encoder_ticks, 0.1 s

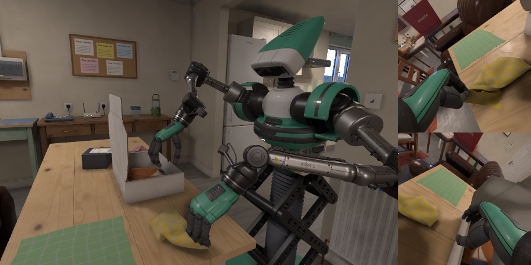R joints 129 26 -122 105 72 -55 88, 553 -28 952, 1 7 -100, 100 -1 1, 42, tips 15 18 124, 21 75 125, 4 75 125, -13 75 122, -27 77 109. L joints 55 60 -50 106 55 -62 40, 563 240 865, -2 -14 -99, -100 5 1, 0, tips 16 -47 121, 16 -60 126, 3 -55 124, -12 -51 121, -28 -54 109. Torso joints 220. Base. Camera 796 638 1205, -47 -86 -21, -88 47 3
3515,2344,656,3240,2871,1420,3055,42,15,18,124,21,75,125,4,75,125,-13,75,122,-27,77,109,2669,2732,1485,3252,2670,1344,2505,0,16,-47,121,16,-60,126,3,-55,124,-12,-51,121,-28,-54,109,220,0,0,2048

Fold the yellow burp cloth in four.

3517,2322,650,3232,2874,1418,3078,41,15,19,124,21,73,125,4,74,125,-13,71,122,-27,73,109,2667,2734,1487,3251,2676,1350,2503,0,19,-72,106,19,-37,116,4,-47,120,-12,-51,121,-28,-54,109,219,0,0,2048
